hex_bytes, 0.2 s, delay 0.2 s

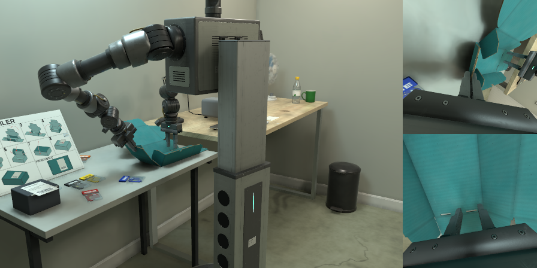R -157 521 1814, 0 100 0, -82 0 58, 35. L -307 467 1577, 38 80 47, 51 -60 61, 2. Base. Camera 568, 0 25 97, 100 0 0

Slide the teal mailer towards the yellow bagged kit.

8B78457FE800800800FF182676A790800800800FFF800800800
